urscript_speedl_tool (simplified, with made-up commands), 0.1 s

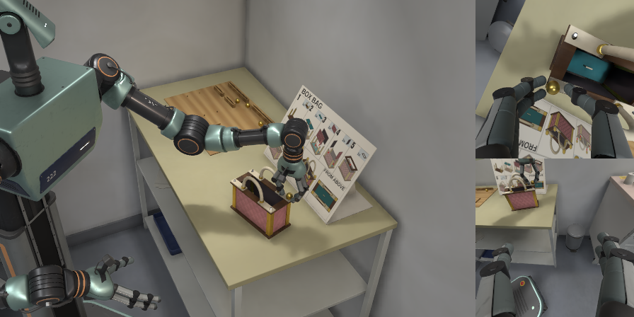R -225 1035 822, 74 50 45, 52 0 -85, 126, tips 0 -75 146, 12 74 147, -12 74 147. L 173 1115 1229, 0 100 1, -85 -1 52, 27, tips 0 23 145, 12 -21 146, -12 -21 146. Base. Camera 1251, 1 62 78, 100 -1 0

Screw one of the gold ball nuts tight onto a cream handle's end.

right: speedl(in_tool([0.000, 0.000, 0.000, 0.00, 0.00, 0.00]), a=5)
right: rq_move(0)
right: set_thumb([0.000, 0.000, 0.000])
right: set_index([0.000, 0.000, 0.000])
right: set_middle([0.000, 0.000, 0.000])
left: speedl(in_tool([0.008, 0.001, -0.009, -0.02, 0.01, -1.57]), a=5)
left: rq_move(255)
left: set_thumb([0.000, -0.080, -0.039])
left: set_index([0.000, 0.068, -0.021])
left: set_middle([0.000, 0.060, -0.022])
set_base([0.000, 0.000, 0.00])
